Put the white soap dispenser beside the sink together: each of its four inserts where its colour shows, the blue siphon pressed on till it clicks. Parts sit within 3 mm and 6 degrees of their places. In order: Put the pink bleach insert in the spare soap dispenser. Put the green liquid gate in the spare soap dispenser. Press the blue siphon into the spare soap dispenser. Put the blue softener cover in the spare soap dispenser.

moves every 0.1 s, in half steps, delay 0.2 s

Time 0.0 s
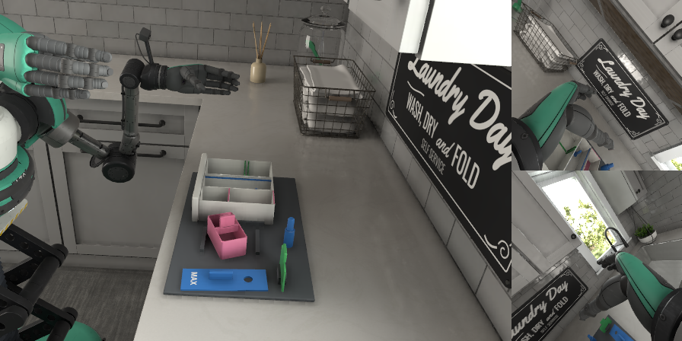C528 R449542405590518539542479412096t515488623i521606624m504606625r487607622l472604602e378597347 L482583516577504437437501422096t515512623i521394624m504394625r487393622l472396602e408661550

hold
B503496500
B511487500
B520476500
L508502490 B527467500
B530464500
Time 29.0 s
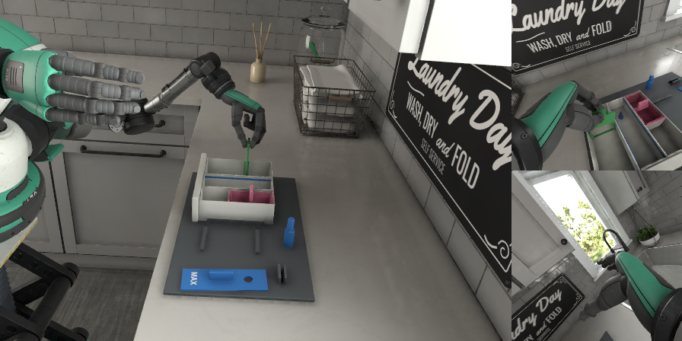C528 R464542386590518539542479412096t515488623i521606624m504606625r487607622l472604602e392597329 L503615504510589456401511500001t515462624i523446626m506447626r490457556l478459551e419628564

L500506500
L500510500
L500508496
L500506496
L500506498496500500500
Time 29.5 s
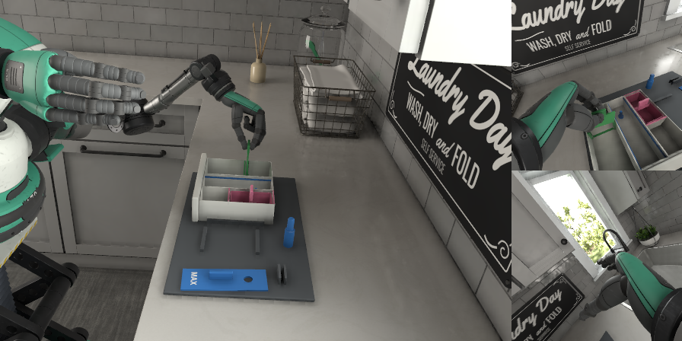C528 R464542386590518539542479412096t515488623i521606624m504606625r487607622l472604602e392597329 L503617504510589456401511500001t515462624i523446625m506447626r490457556l478459551e418629564

L500508502494500500500
L498508504492500500500
L498506506492500500500
L500508506494500500500
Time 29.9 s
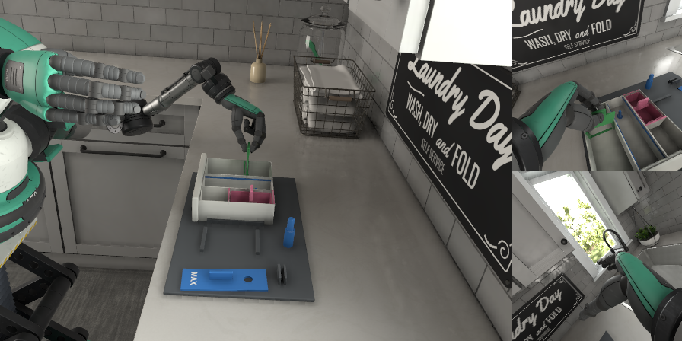C528 R464542386590518539542479412096t515488623i521606624m504606625r487607622l472604602e392597329 L503618504510587453401511499001t515462624i523446625m506447626r490457556l478459551e417630564

L500506506494500500500
L500506504494500500500
L500506504492500498500
L500510504
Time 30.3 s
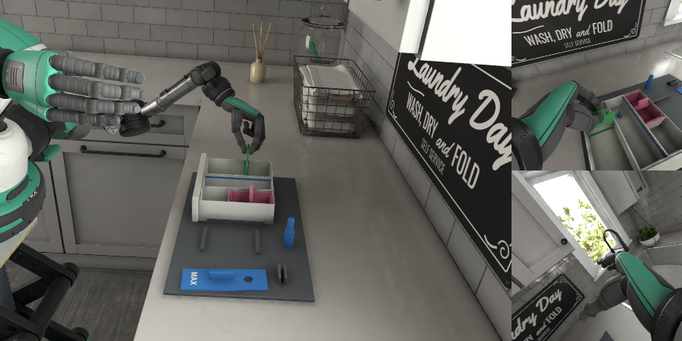C528 R464542386590518539542479412096t515488623i521606624m504606625r487607622l472604602e392597329 L503620505510585449401511499001t515462624i523446625m506447626r490457556l478459551e414632566

L498510506494500500500
L500510504
L500510502
L500512500
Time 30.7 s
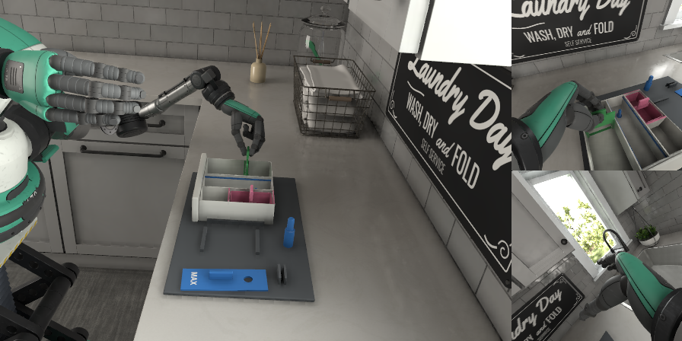C528 R464542386590518539542479412096t515488623i521606624m504606625r487607622l472604602e392597329 L503622506511583445401512498001t515462624i523446625m506447626r490457556l478459551e412633567

L500510500
L500510500
L500510500
L500512500
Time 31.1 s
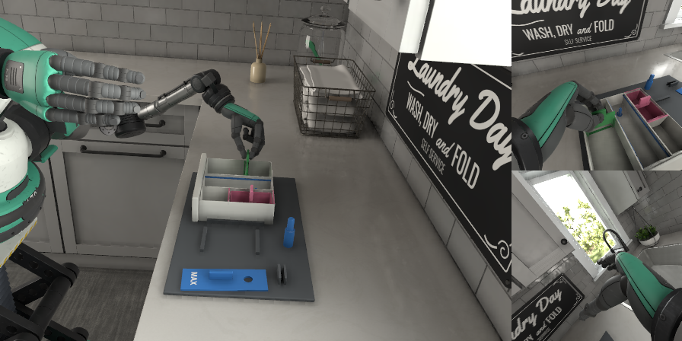C528 R464542386590518539542479412096t515488623i521606624m504606625r487607622l472604602e392597329 L503624506511583445401512498001t515462624i523446625m506447626r490457556l478459551e411634567

L500510500
L500510500
L498510500
L498510500
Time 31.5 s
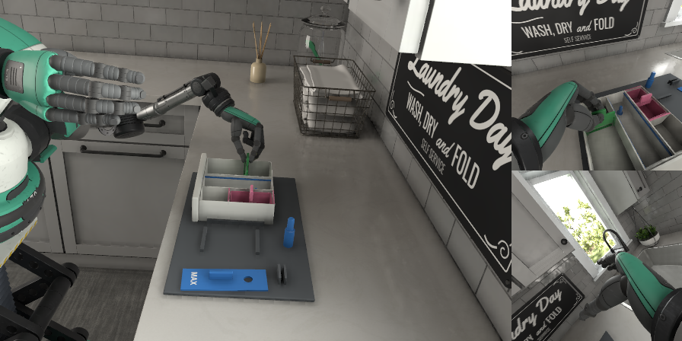C528 R464542386590518539542479412096t515488623i521606624m504606625r487607622l472604602e392597329 L503626506511583445401512498001t515462624i523446625m506447626r490457556l478459551e410635567

L500510500
L500510500
L500510500t499481492m500511494
L500510500
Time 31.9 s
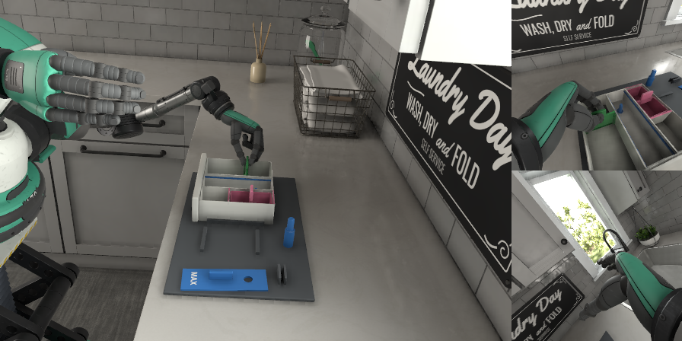C528 R464542386590518539542479412096t515488623i521606624m504606625r487607622l472604602e392597329 L503629506511583445401512498001t515462624i523446625m506447626r490457556l478459551e409635568

L500510500
L500508500
L500500500500500500500
hold
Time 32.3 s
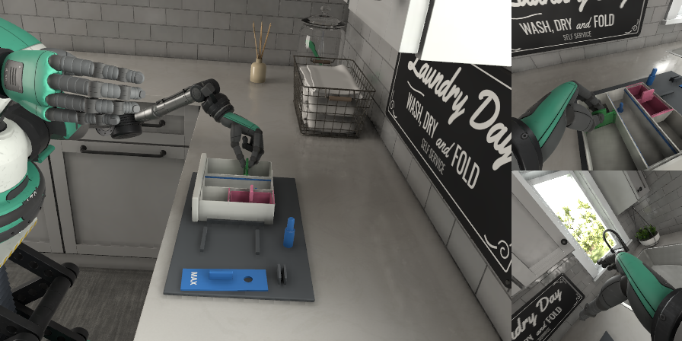C528 R464542386590517539542479412096t515488623i521606624m504606625r487607622l472604602e392597329 L503630506511583445401512498000t515462624i523446625m508447626r490457556l478459551e408636568

hold
hold
hold
hold
L500498498t498483494i499508497m498509496
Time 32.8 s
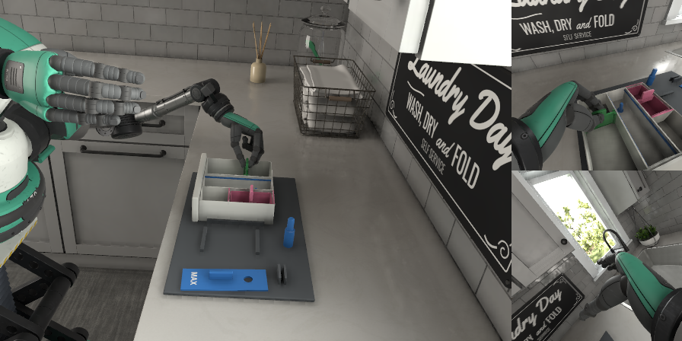C528 R464542386590517539542479412096t515488623i521606624m504606625r487607622l472604602e392597329 L503630506511583445401512498001t515462624i523446625m508447626r490457556l478459551e408636568

Lt499493498i500503499m499504498
L500498500t500501500i500499500m500499500
hold
Lt500501500i499498500m500498500
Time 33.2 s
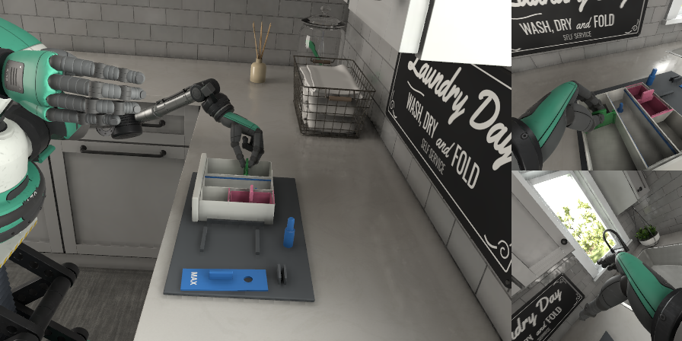C528 R464542386590518539542479412096t515488623i521606624m504606625r487607622l472604602e392597329 L503630506511583445401512498002t515464624i524446626m508447626r490457556l478459551e409636568

Lt500502500i499498500m500498500
L500498500t500504500i500495500m500495500
L500490500t500510500i500490500m500488499r500500503l500501504
L500480498t500512500i501487500m499486499r500502506l500501503
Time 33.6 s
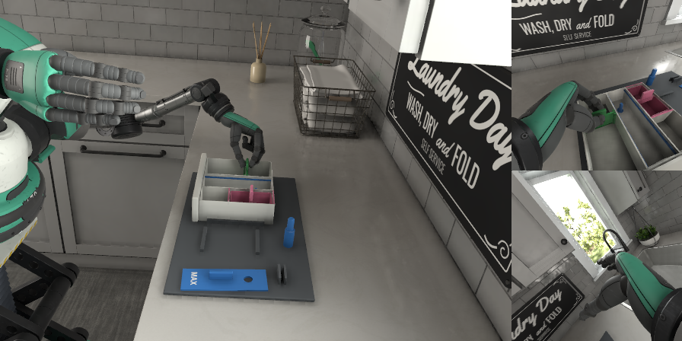C528 R464542386590518539542479412096t515488623i521606624m504606625r487607622l472604602e392597329 L503629506511583445401512498008t515466624i523443625m508443626r490457556l478459551e409636568

L504468488504502500500t500508500r500501504l501502506
L508460476508506500500r500502505l501501504
L518464452514510500500l501501504
L530474426520516498500r500502503
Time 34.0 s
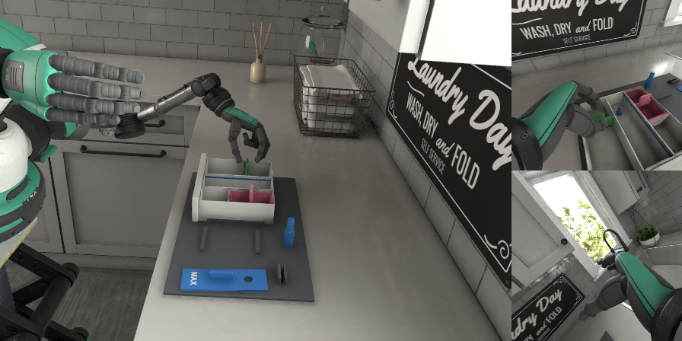C528 R464542386590518539542479412096t515488623i521606624m504606625r487607622l472604602e392597329 L504624504510584447401512501032t515477624i523430625m507430625r490459562l479461557e414634565

L538486406524520498500r500500502
L540494398528522498500m499500500r500500502l500500501
L540496396528522498500
L538496398528522496500
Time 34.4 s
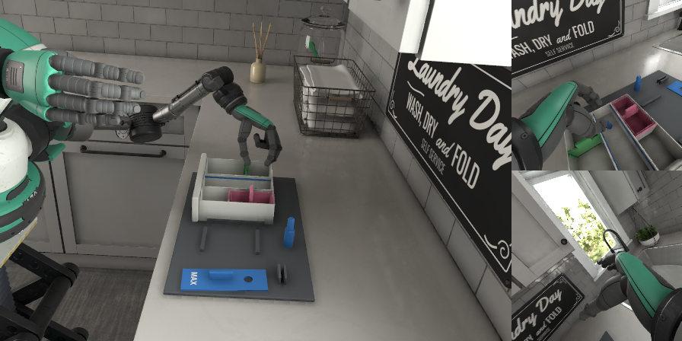C528 R464543386590518539542479412096t515488623i521606624m504606625r487607622l472604602e392597329 L511621486504592461402511516032t515477624i524430626m507430625r490460565l479461559e431629551

L538498398528522496500
L540500396528522498500
L540500396528522498500
L538502398526522496500
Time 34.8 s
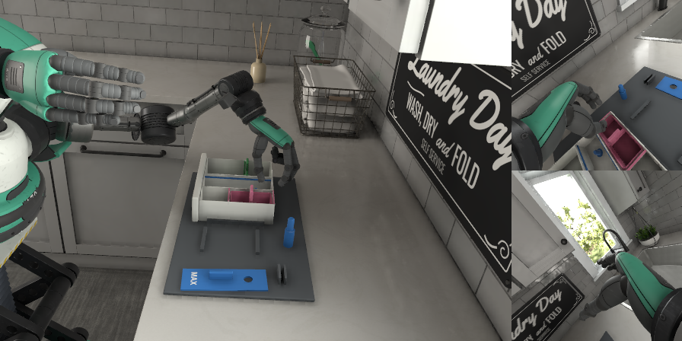C528 R464542386590518539542479412096t515488623i521606624m504606625r487607622l472604602e392597329 L520620465500598481406507534032t515477624i524430626m506430625r490460566l478461560e443620531

L532506414522518496500
L524510436518514498500
L516512462510510498500
L508512484504504498500
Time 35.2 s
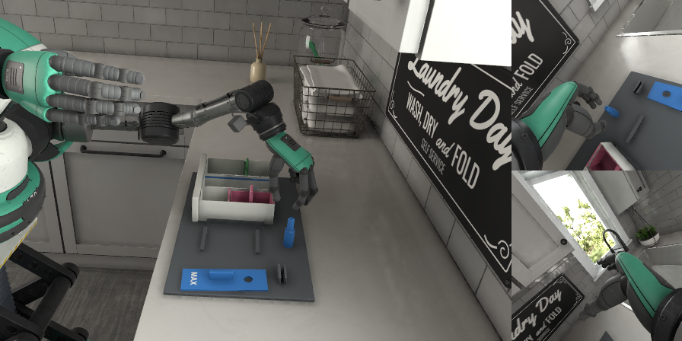C528 R464543386590518539542479412096t515488623i521606624m504606625r487607622l472604602e392597329 L526621448499600498412500547032t515477624i524430626m506430625r490460566l478461560e447610510

L502510496
L500504500
hold
hold
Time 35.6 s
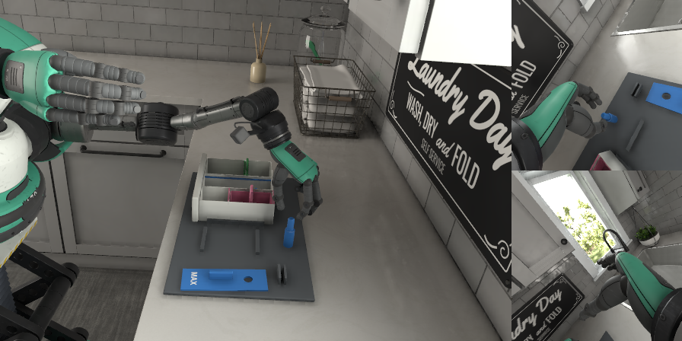C528 R464542386590518539542479412096t515488623i521606624m504606625r487607622l472604602e392597329 L528623446500600500413500549032t515477624i524430626m506430625r490460566l478461560e447610507

L502508502t500498500i500502500m500501500
L502520502t500495500i500505500m500504500
L502530502t500495500i500505500
L502534502t500495500i500506500m500504500
L500530502t500495500i500506500m500504500e500514512
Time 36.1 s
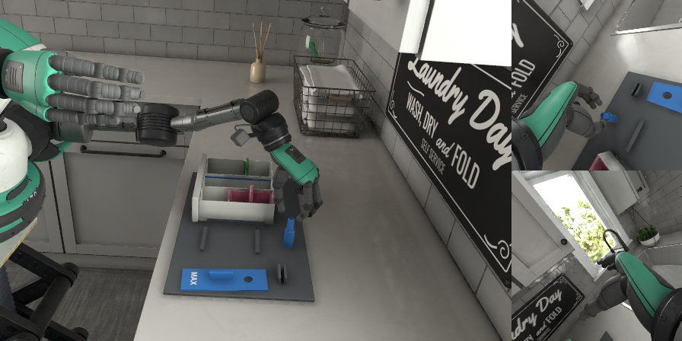C528 R464542386590518539542479412096t515488623i521606624m504606625r487607622l472604602e392597329 L528626446500600500413500549027t515474624i524433626m506432625r490460566l478461560e447612508

L500522502t500496500i500506500m500504500
Lt500496500i500506500m500504500
L498504500t500496500i500506500m500504500
Lt500495500i500506500m500504500
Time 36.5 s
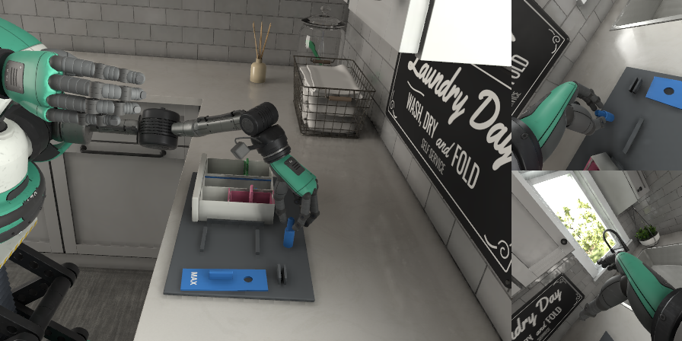C528 R464542386590518539542479412096t515488623i521606624m504606625r487607622l472604602e392597329 L528632446500600500413500549015t515468625i524440626m506437625r490460566l478461560e447614509

Lt499495500i500506500m500504500
Lt500500499i500501499m500504500
Lt500498499i500503499m501500500
Lt501492497i499505498m500502498r500500499l500500499
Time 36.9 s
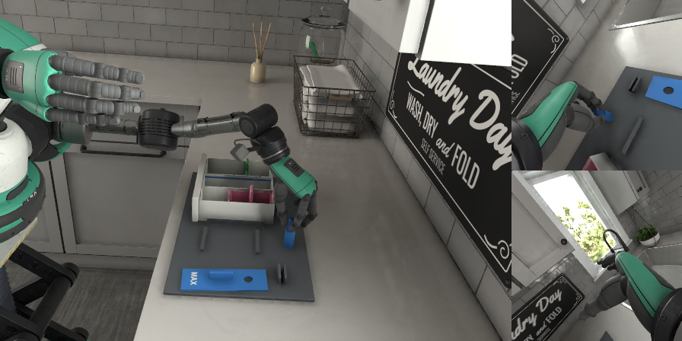C528 R464542386590517539542479412096t515488623i521606624m504606625r487607622l472604602e392597329 L528632446500600500413500549007t515465625i524445626m506441625r490460566l478461560e447614510

Lt501486496i498507498m500504498r500500497l501500497
L500496500i498506498
L500488500t501489497m500505498r500500497l501499497
L500478500m500506497r500500497l501499497
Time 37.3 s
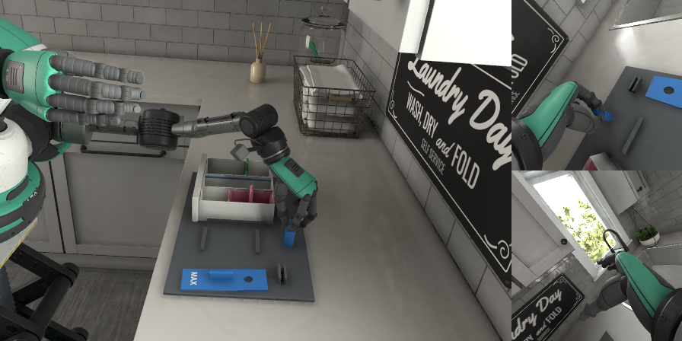C528 R464542386590518539542479412096t515488623i521606624m504606625r487607622l472604602e392597329 L528632446500600500413500549005t515464624i524447626m506441625r490460564l479461558e447614510

L500460500
L498444502t502489497i499506498r500500497l500500498
L494438510500502500500l500500498
L488442524500504500500t502488496m499506497r500499497l500500498
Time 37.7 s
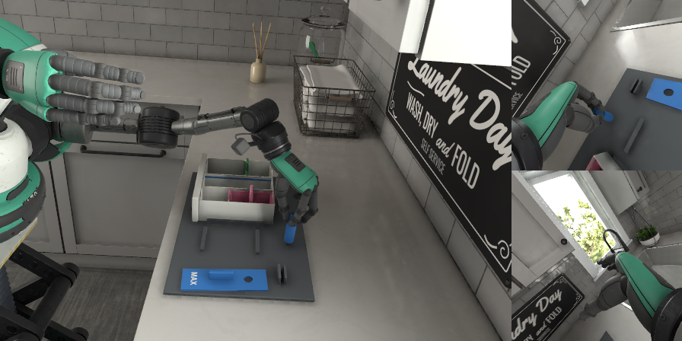C528 R464542386590518539542479412096t515488623i521606624m504606625r487607622l472604602e392597329 L528626446500600500413500549004t515463624i524447626m507441625r490460561l479460555e447610508

L480458548500508500500m499507497l500499498
L470474572500512502500t502488496r500499498
L462488590500516502500t502488496i498506498r500499498l500499499
L458492598500518502500t502487496m500508497l500499499e484524590
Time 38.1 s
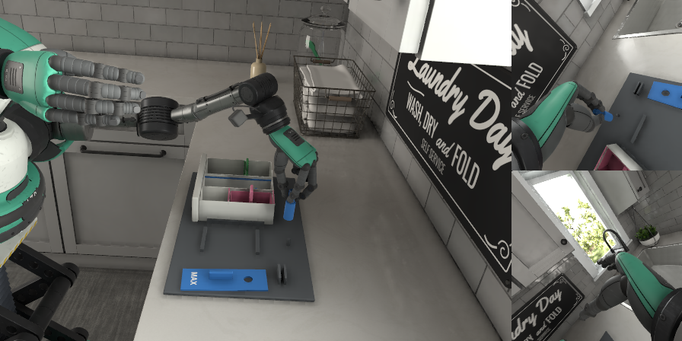C528 R464542386590517539542479412096t515488623i521606624m504606625r487607622l472604602e392597329 L525616453500600500415500552003t515463624i524448626m506441625r490459558l479460552e447608515

L456496600502520502500r499499499e478522590
L456496598502520502500i498506497r499498499
L460504588502516504500
L468508572500512504500
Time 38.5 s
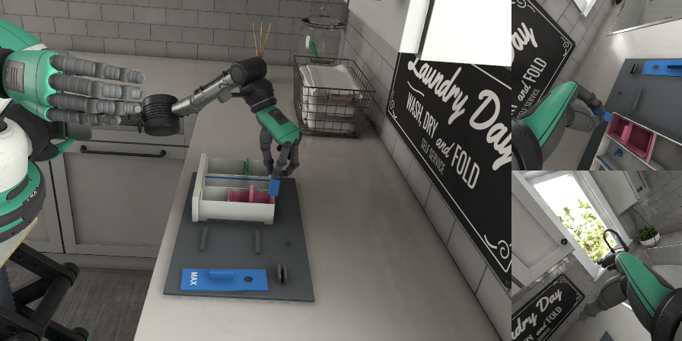C528 R464543386590518539542479412096t515488623i521606624m504606625r487607622l472604602e392597329 L516614473500600501422499563003t515463624i524448626m506441625r490458556l478458551e443614533

L478518546500510502500
L488524524
L496524510
L498516502
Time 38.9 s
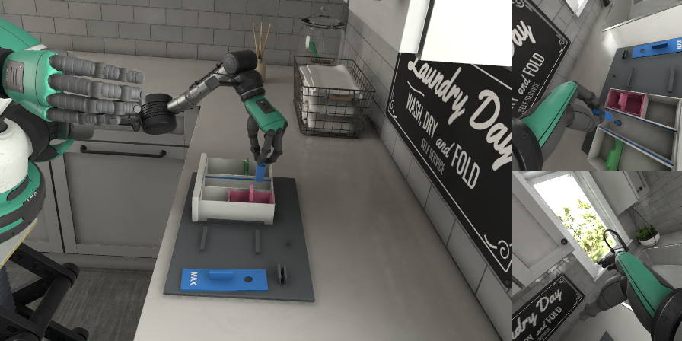C528 R464542386590517539542479412096t515488623i521606624m504606625r487607622l472604602e392597329 L510617486499600501428498569003t515463624i524448625m506441625r490457556l478458551e439618542

hold
hold
hold
L500500500
